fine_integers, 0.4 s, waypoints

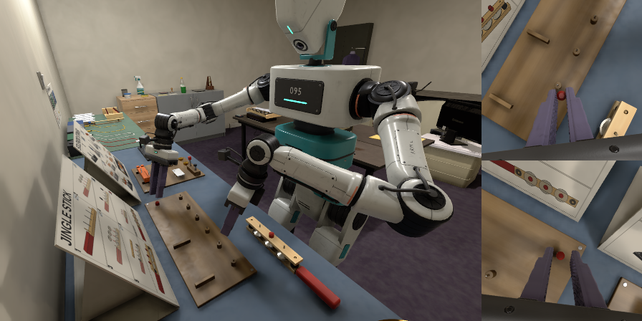R 573 -243 838, 31 12 -94, 35 -94 0, 27. L 469 92 859, 22 -29 -93, -80 -60 0, 14. Base. Camera 716 539 1283, -50 -76 -40, -83 56 -1
57345,-24293,83816,-29884,-5477,-5147,2724,46878,9201,85884,26242,-13160,5000,1402,0,0,0

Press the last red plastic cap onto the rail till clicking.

57335,-24289,83832,-29898,-5478,-5147,2724,40468,16222,85878,26325,-12982,4909,0,0,-1,-2
